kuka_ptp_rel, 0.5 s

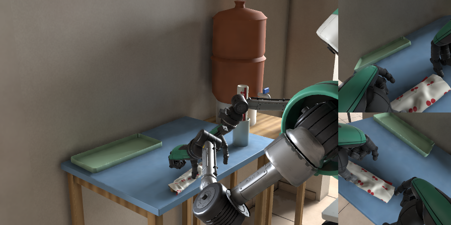R joints 62 37 -62 91 56 -68 41, 558 -92 25, -25 17 -95, 96 19 -21, 44, tips 15 6 124, 15 87 125, 6 44 74, -10 40 66, -22 39 60. L joints 46 27 -53 98 12 -60 62, 592 33 24, 21 -23 -95, -98 -2 -21, 44, tips 15 -6 124, 15 -87 125, 6 -43 74, -10 -40 66, -22 -39 60. Torso joints 234. Base. Camera -282 1044 665, 65 -70 -31, -73 -68 -1

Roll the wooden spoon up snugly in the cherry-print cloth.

R: PTP_REL {A1 1.52, A2 0.25, A3 -0.76, A4 1.21, A5 0.15, A6 -0.07, A7 1.37}
R: GRIP(43.5)
L: PTP_REL {A1 0.50, A2 1.48, A3 1.38, A4 3.13, A5 2.33, A6 -3.66, A7 -0.40}
L: GRIP(43.3)
L: SET_thumb({thumb_x 1.0, thumb_y 0.4, thumb_z 0.0})
SET_torso({t1 0.8})
